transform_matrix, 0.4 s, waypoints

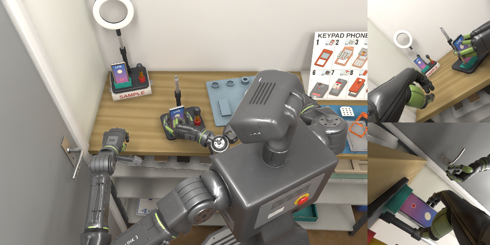R 482 74 118, 99 -14 2, 14 99 -1, 58, tips 16 9 125, 24 82 125, 6 82 125, -10 43 56, -22 42 51. L 458 302 126, 37 -21 -90, -78 45 -43, 4, tips 15 -37 124, 24 -56 125, 6 -56 125, -10 -40 66, -22 -39 60. Base. Camera -313 385 1148, 57 -24 -78, -45 -89 -5
right matrix: 0.013 0.145 0.989 0.482 -0.014 0.989 -0.144 0.074 -1.000 -0.012 0.015 0.118; gripper: 0.058; thumb: 0.016 0.009 0.125; index: 0.024 0.082 0.125; middle: 0.006 0.082 0.125; ring: -0.010 0.043 0.056; little: -0.022 0.042 0.051
left matrix: -0.494 -0.785 0.374 0.458 -0.870 0.449 -0.205 0.302 -0.007 -0.427 -0.904 0.126; gripper: 0.004; thumb: 0.015 -0.037 0.124; index: 0.024 -0.056 0.125; middle: 0.006 -0.056 0.125; ring: -0.010 -0.040 0.066; little: -0.022 -0.039 0.060
base: 0.000 0.000 0.000

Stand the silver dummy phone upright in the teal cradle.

right matrix: 0.003 0.144 0.990 0.480 -0.017 0.989 -0.144 0.075 -1.000 -0.016 0.006 0.110; gripper: 0.044; thumb: 0.016 0.037 0.121; index: 0.023 0.069 0.124; middle: 0.006 0.068 0.122; little: -0.021 0.041 0.051
left matrix: -0.489 -0.789 0.372 0.458 -0.872 0.444 -0.204 0.302 -0.004 -0.424 -0.906 0.126; gripper: 0.005; little: -0.021 -0.039 0.060
